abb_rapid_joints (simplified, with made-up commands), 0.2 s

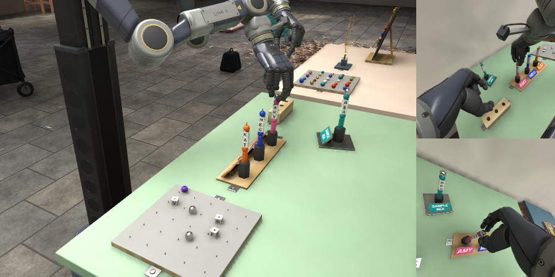R joints -20 47 -48 64 -4 -96 85, 521 76 147, 0 0 -100, 89 -46 0, 21, tips 15 29 125, 24 65 126, 6 64 125, -10 40 66, -22 39 60. L joints 68 24 -35 95 62 -92 -30, 451 302 205, 1 -41 -91, -93 33 -15, 18, tips 15 -23 124, 15 -71 126, 6 -43 74, -10 -40 66, -21 -39 59. Torso joints 704. Base. Camera 824 -792 487, -45 76 -47, 86 51 0
T_ROB_R: MoveAbsJ [-20.1,47.1,-47.8,63.5,-3.9,-96.2,85.1], v10, fine, tool0;
T_ROB_R: g_MoveTo 20.6;
T_ROB_R: Set_thumb [14.9,29.0,124.7];
T_ROB_R: Set_index [23.8,64.6,125.8];
T_ROB_R: Set_middle [6.1,64.5,125.5];
T_ROB_R: Set_ring [-9.9,39.8,65.7];
T_ROB_R: Set_little [-21.7,38.7,59.7];
T_ROB_L: MoveAbsJ [67.5,24.0,-35.2,94.9,61.9,-91.9,-30.2], v10, fine, tool0;
T_ROB_L: g_MoveTo 18.5;
T_ROB_L: Set_thumb [15.2,-23.4,124.2];
T_ROB_L: Set_index [15.3,-70.5,125.6];
T_ROB_L: Set_middle [6.3,-43.2,74.1];
T_ROB_L: Set_ring [-9.8,-40.0,66.2];
T_ROB_L: Set_little [-21.1,-38.8,59.5];
Set_torso [703.6];
Set_base [0.0,0.0,0.0];

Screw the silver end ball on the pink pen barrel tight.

T_ROB_R: MoveAbsJ [-10.0,42.4,-52.9,74.0,-0.4,-84.7,64.3], v300, fine, tool0;
T_ROB_R: g_MoveTo 20.3;
T_ROB_R: Set_thumb [15.0,28.5,124.7];
T_ROB_R: Set_index [23.8,64.1,125.8];
T_ROB_R: Set_middle [6.1,64.7,125.5];
T_ROB_R: Set_ring [-10.0,40.2,65.5];
T_ROB_R: Set_little [-21.5,38.6,59.7];
T_ROB_L: MoveAbsJ [67.5,24.0,-35.2,94.8,61.9,-91.8,-30.4], v10, fine, tool0;
T_ROB_L: g_MoveTo 18.1;
T_ROB_L: Set_thumb [15.1,-23.0,124.1];
T_ROB_L: Set_index [14.9,-69.9,124.8];
T_ROB_L: Set_middle [6.3,-43.3,74.3];
T_ROB_L: Set_ring [-9.9,-40.0,65.9];
T_ROB_L: Set_little [-20.8,-38.8,59.5];
Set_base [0.1,0.0,0.0];
